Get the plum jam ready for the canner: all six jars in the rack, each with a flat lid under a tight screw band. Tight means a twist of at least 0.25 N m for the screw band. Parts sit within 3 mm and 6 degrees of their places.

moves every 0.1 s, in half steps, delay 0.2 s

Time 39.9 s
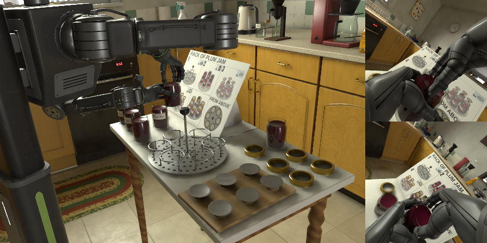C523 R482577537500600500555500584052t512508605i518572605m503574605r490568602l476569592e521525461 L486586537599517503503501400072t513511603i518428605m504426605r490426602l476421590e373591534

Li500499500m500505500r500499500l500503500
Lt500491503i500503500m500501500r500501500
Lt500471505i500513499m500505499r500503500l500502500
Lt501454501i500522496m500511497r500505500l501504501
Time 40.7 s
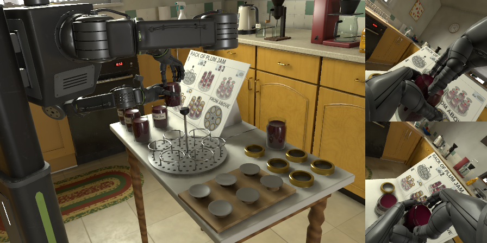C523 R482577537499600500555500584052t513508605i518573605m503574605r490568602l476569592e521525461 L486586537599517503503502400059t514502605i517430605m503429605r489427602l476427591e373591534

hold
R498498499t501517498i499490500m500494500r500498500e498492504
Rt499500500i500499500m500499500r500499500e498488504
Rt500499500i500501500m500501500r500501500l500501500
R498492499t500499500i500501500m500501500r500502500l500502500 L498498499t498459497
R498472499t500499500i500502500m500502500r500503500l500503500e499460502 Le502500501
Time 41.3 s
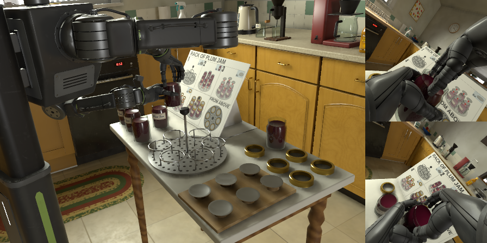C523 R482577537500600500555500584055t513507605i518574605m503575605r490569602l476569592e521524461 L486586537599517503503502400058t514501605i517430605m503430605r489428602l476427591e373591534

R500450496t500498500i500502500m500502500r500503500l501501500e502436495 L498496499500502500500
R512454477t500490500i500508500m500508500r500509500l501506499e507446475 L498496499
R532472453500498500500t500488499i500509500m500511500r500512500l500510497 L498496499500504500500
R558500418t500491500m500508500r500510500 L499496497500512500500t497460497l502507501
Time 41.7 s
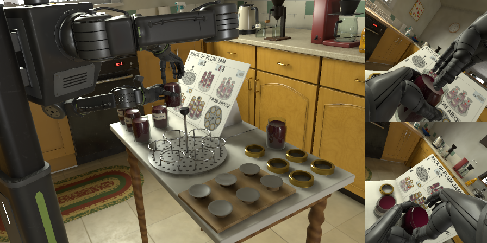C523 R482573537500600500555500584060t513505605i518577605m503578605r490572602l477572592e521519462 L486587537599517503503501400058t514501605i516430605m503430605r489428602l476427591e373591534

R580522389500496500500t500497500i500501500m500502500l500506497 L499498497500522500500e479490523
R594538367500496500500m500497500 L499498497500532500500e468488528
R598544357500494500500 L496496498500538500500
R599546354498494499500 L496496498500542500500e466480537
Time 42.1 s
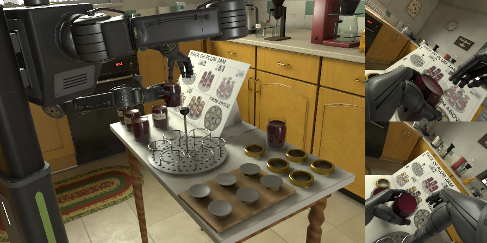C523 R491573525500600501554500584079t513494605i518584605m503586606r490583602l477581589e524517448 L486587537599517496496501400058t513501605i516430605m503430605r489428602l476427591e372591536

R598548353498494499500 L496496500500544500500e470478539
R598552353498494499500 L497496501500544500500
R598554353500494500500 L498496499500544500500
R595556354501494498500 L497496501500542500500
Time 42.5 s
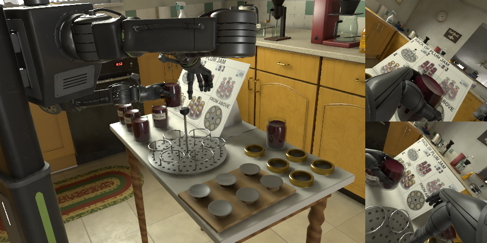C523 R507580503499600500551500586076t513495605i518584605m503584606r490584602l477581589e523521416 L486587536595517475474501403058t512501605i516430605m503430605r489428602l476427591e367588541

R595560354501494498500 L497498501500542500500
R593564353499494497500 L496498500500542500500
R592570355499494497500e424500419 L496498500500542500500
R588580360 L497496501500542500500t498461497r500508500
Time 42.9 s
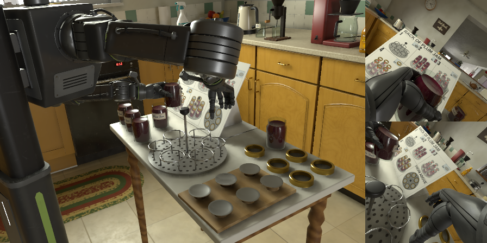C523 R523589481499600501548500588076t513495605i518584605m503584606r490584602l477581589e510523390 L486587535587517454453501412058t512501605i516430605m503430605r489428602l476427591e364583548

R581590370501496498500 L497496501500542500500
R563596397 L497496503499542502500
R543592427499498497500 L497498503499542502500
R525566458 L497498503500542500500
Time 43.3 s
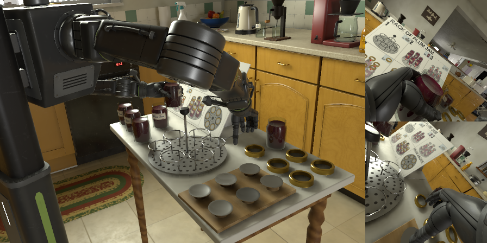C523 R536602460499600501545500589076t513495605i518584605m503584606r490584602l477581589e501523379 L486586534575516436435501424058t512500605i516430605m503430605r488428602l476427591e364576557

R509538480 L497498503500542500500
L497496503500542500500
L496496500502542501500
L497496501502542501500
